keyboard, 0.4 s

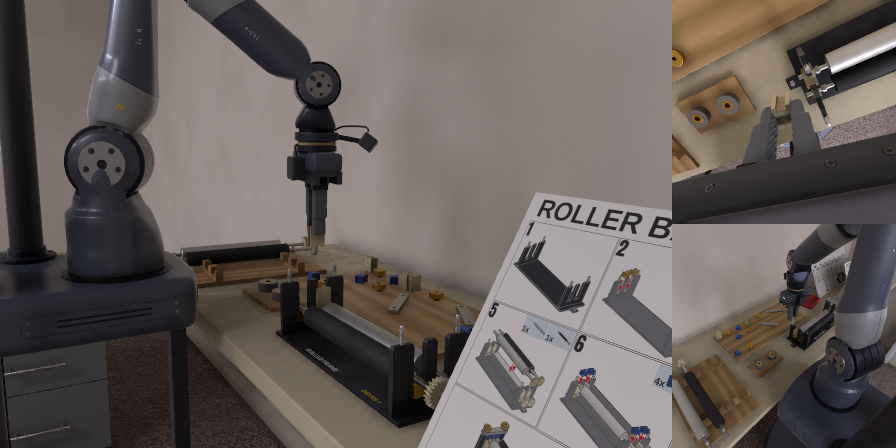R -32 171 972, -1 100 1, 36 1 -93, 16. Base. Camera 337, 0 17 99, 100 0 0

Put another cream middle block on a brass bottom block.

> a17 f23 s46 q7 x8
